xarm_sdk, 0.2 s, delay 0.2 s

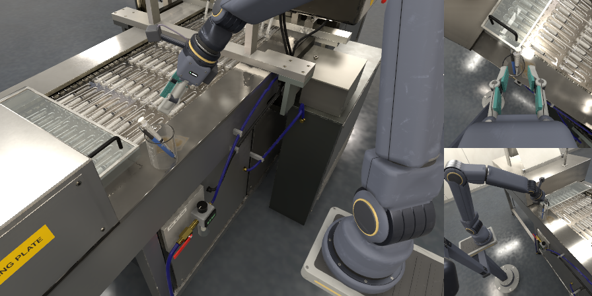R 576 -48 1109, 50 30 -81, 58 -81 6, 38. Camera 181 339 1503, 38 -59 -71, -84 -55 1
arm.set_servo_cartesian([575.8, -47.7, 1108.6, 176.0, -35.6, 38.1])
arm.set_gripper_position(336)

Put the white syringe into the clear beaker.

arm.set_servo_cartesian([559.8, -58.1, 1162.6, 176.8, -28.1, 37.7])
arm.set_gripper_position(801)
